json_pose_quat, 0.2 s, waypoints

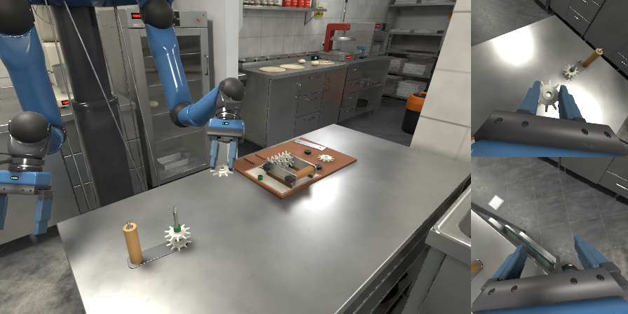R 397 -361 97, 35 -40 -85, -75 -66 0, 94. L 587 74 168, 43 -56 -71, -79 -62 1, 37. Base. Camera 1068 -339 509, -65 62 -45, 69 72 1
{"right": {"position": [0.397, -0.361, 0.097], "rotation": [0.115, 0.875, -0.398, 0.251], "gripper": 0.094}, "left": {"position": [0.587, 0.074, 0.168], "rotation": [0.169, 0.832, -0.404, 0.340], "gripper": 0.037}, "base": [0.000, 0.000, 0.000]}

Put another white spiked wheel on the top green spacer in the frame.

{"right": {"position": [0.397, -0.362, 0.097], "rotation": [0.114, 0.875, -0.398, 0.251]}, "left": {"position": [0.588, 0.017, 0.158], "rotation": [0.187, 0.809, -0.443, 0.339], "gripper": 0.030}}
